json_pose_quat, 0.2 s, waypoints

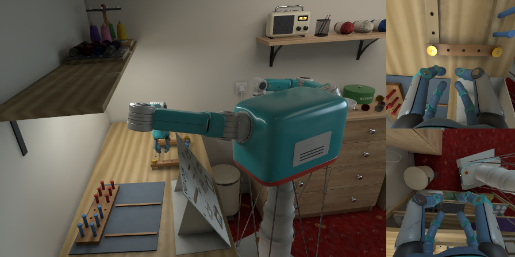R 367 -136 147, -2 1 -100, -50 87 2, 40, tips 0 -27 123, 27 0 123, 0 26 123, -26 0 123. L 378 430 131, 1 0 -100, 40 -91 1, 26, tips 0 20 123, 21 0 123, 0 -20 123, -20 0 123. Base. Camera -718 775 792, 81 -38 -44, -45 -89 -5
{"right": {"position": [0.367, -0.136, 0.147], "rotation": [0.009, 0.257, -0.966, -0.008], "gripper": 0.040, "thumb": [0.000, -0.027, 0.123], "index": [0.027, 0.000, 0.123], "middle": [0.000, 0.026, 0.123], "ring": [-0.026, 0.000, 0.123]}, "left": {"position": [0.378, 0.430, 0.131], "rotation": [0.003, 0.978, 0.207, 0.004], "gripper": 0.026, "thumb": [0.000, 0.020, 0.123], "index": [0.021, 0.000, 0.123], "middle": [0.000, -0.020, 0.123], "ring": [-0.020, 0.000, 0.123]}, "base": [0.000, 0.000, 0.000]}

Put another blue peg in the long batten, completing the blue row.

{"right": {"ring": [-0.027, 0.000, 0.123]}, "left": {"position": [0.349, 0.478, 0.130], "rotation": [0.002, 0.978, 0.207, 0.002], "index": [0.021, 0.000, 0.122]}, "base": [0.000, 0.000, 0.001]}
